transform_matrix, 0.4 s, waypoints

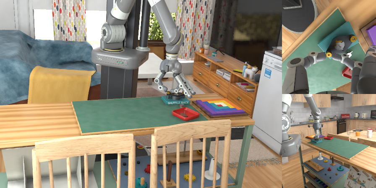R 310 439 908, 0 0 -100, 14 99 0, 15, tips 0 -20 158, 30 122 160, 0 18 160, -30 121 160. Base. Camera 1933 750 1494, -90 -26 -35, -29 95 6
matrix: -0.990 0.141 0.003 0.310 0.141 0.990 0.004 0.439 -0.002 0.005 -1.000 0.908; gripper: 0.015; thumb: 0.000 -0.020 0.158; index: 0.030 0.122 0.160; middle: 0.000 0.018 0.160; ring: -0.030 0.121 0.160
base: 0.000 0.000 0.000

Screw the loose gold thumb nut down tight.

matrix: -0.748 -0.664 0.003 0.310 -0.664 0.748 0.002 0.439 -0.003 -0.001 -1.000 0.907; index: 0.030 0.125 0.156; ring: -0.030 0.125 0.156
